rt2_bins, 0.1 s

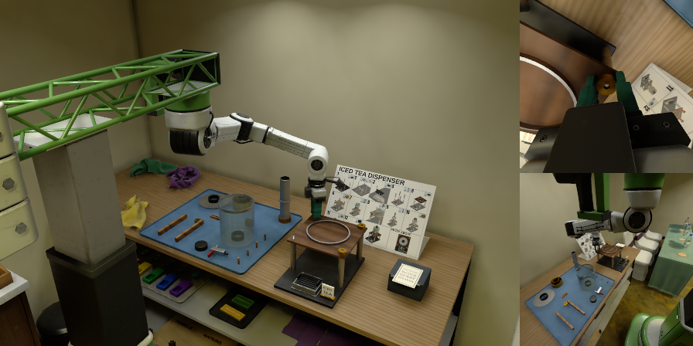R 761 -244 169, 0 0 -100, 77 64 0, 29. Base. Camera -685 -869 1073, 77 47 -42, 51 -86 -2

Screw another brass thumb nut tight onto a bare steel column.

0 128 128 129 128 128 128 255 128 128 128
